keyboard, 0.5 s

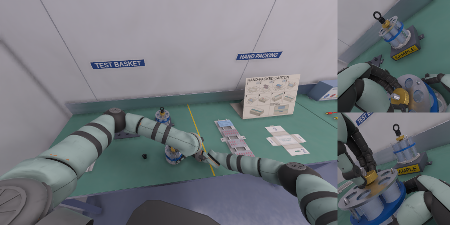R 28 607 303, -91 34 -24, -25 0 97, 72, tips 13 -2 105, 18 87 105, 3 78 106. L 17 538 302, 0 100 -1, 63 0 -78, 24, tips 12 -20 104, 20 -56 105, 5 -57 105. Base. Camera 639, -1 69 73, 100 2 0

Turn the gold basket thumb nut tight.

R> x15 L> z14 thumb 1 22 4 index 1 -17 2 middle 0 -15 3
